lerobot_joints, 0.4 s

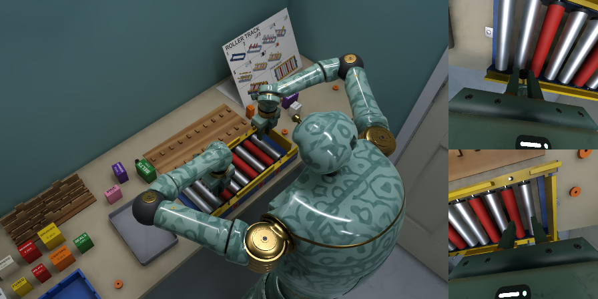R joints 110 43 -113 112 -112 88 -139, 445 -193 976, 0 0 -100, 0 -100 0, 32. L joints 98 32 -102 120 114 -96 118, 382 101 955, 0 0 -100, 1 -100 0, 17. Torso joints 337. Base. Camera -164 599 2134, 45 -43 -79, -68 -73 1
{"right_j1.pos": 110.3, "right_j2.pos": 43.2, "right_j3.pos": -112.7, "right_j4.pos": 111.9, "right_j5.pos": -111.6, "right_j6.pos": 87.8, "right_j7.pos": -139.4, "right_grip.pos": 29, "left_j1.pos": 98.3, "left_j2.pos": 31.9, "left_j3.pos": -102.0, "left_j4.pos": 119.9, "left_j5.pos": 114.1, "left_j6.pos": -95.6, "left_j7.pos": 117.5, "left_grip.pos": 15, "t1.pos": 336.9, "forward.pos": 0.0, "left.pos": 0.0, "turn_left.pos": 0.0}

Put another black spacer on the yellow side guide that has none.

{"right_j1.pos": 110.2, "right_j2.pos": 43.1, "right_j3.pos": -112.7, "right_j4.pos": 111.8, "right_j5.pos": -111.6, "right_j6.pos": 87.8, "right_j7.pos": -139.4, "right_grip.pos": 29, "left_j1.pos": 98.9, "left_j2.pos": 30.2, "left_j3.pos": -103.6, "left_j4.pos": 126.1, "left_j5.pos": 112.2, "left_j6.pos": -94.5, "left_j7.pos": 125.0, "left_grip.pos": 0, "t1.pos": 336.9, "forward.pos": 0.2, "left.pos": -0.2, "turn_left.pos": 0.0}
